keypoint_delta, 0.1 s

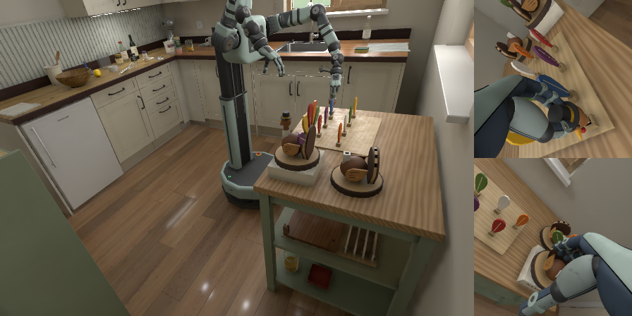R 126 345 1196, 0 100 0, 75 0 -66, 81, tips 13 -10 103, 18 89 104, 3 90 105, -11 90 102. L 477 583 1435, 0 100 0, 28 0 96, 22, tips 13 -19 105, 20 -54 105, 5 -55 105, -8 -34 51. Base. Camera 699, -6 55 83, 99 11 0

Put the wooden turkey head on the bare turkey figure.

R500500500499500500499500500 L500453500497500487505500515t501490498i499504499m500506498r500500498
